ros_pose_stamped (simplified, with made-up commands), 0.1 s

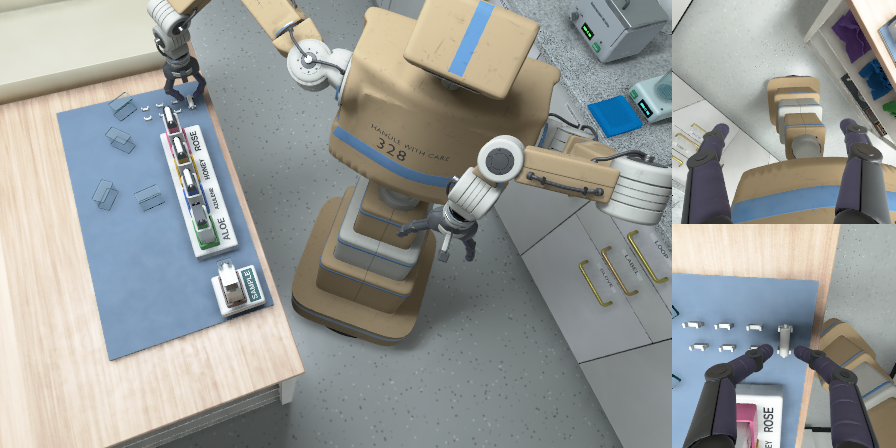R -31 -653 59, 0 0 -100, -65 76 0, 24, tips 0 -21 146, 0 19 147. L 270 84 310, 0 0 -100, 0 -100 0, 126, tips 0 75 146, 0 -74 147. Base. Camera 725 -77 1269, -40 -4 -91, -32 94 10
right_pose: {position: {x: -0.0305, y: -0.6532, z: 0.0592}, orientation: {x: 0.344, y: -0.939, z: -0.002, w: 0.001}}
right_gripper: {position: 0.0237}
right_thumb: {thumb_x: 0.0000, thumb_y: -0.0208, thumb_z: 0.1464}
right_index: {index_x: 0.0000, index_y: 0.0195, index_z: 0.1467}
left_pose: {position: {x: 0.2700, y: 0.0844, z: 0.3105}, orientation: {x: -1.000, y: 0.000, z: 0.001, w: 0.001}}
left_gripper: {position: 0.1261}
left_thumb: {thumb_x: 0.0000, thumb_y: 0.0746, thumb_z: 0.1460}
left_index: {index_x: 0.0000, index_y: -0.0740, index_z: 0.1466}
base: {forward: 0.0000, left: 0.0000, turn_left: 0.000}

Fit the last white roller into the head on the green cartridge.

right_pose: {position: {x: -0.0305, y: -0.6536, z: 0.0574}, orientation: {x: 0.344, y: -0.939, z: -0.002, w: 0.001}}
right_gripper: {position: 0.0238}
right_thumb: {thumb_x: 0.0000, thumb_y: -0.0209, thumb_z: 0.1464}
right_index: {index_x: 0.0000, index_y: 0.0196, index_z: 0.1467}
left_pose: {position: {x: 0.2699, y: 0.0844, z: 0.3105}, orientation: {x: -1.000, y: 0.000, z: 0.001, w: 0.001}}
